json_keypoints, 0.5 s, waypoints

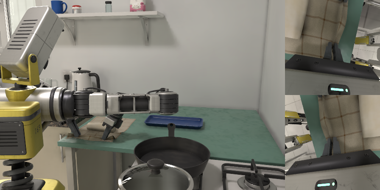R 308 -252 16, 12 42 -90, 96 -28 0, 6. L 350 -110 16, -12 -43 -90, -96 28 0, 7. Base. Camera -898 -419 484, 98 -1 -21, -1 -100 -1
{"right": {"points": [292.9, -302.8, 124.2, 295.1, -248.6, 16.4, 320.4, -256.0, 16.4]}, "left": {"points": [363.9, -59.3, 123.9, 336.5, -106.5, 16.2, 362.9, -114.1, 16.4]}, "base": [0.0, 0.0, 0.000]}

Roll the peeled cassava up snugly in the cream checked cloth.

{"right": {"points": [317.0, -311.9, 177.0, 321.6, -259.5, 68.6, 342.4, -265.6, 68.6]}, "left": {"points": [388.1, -65.0, 175.3, 361.0, -110.2, 66.7, 387.0, -117.8, 66.7]}}
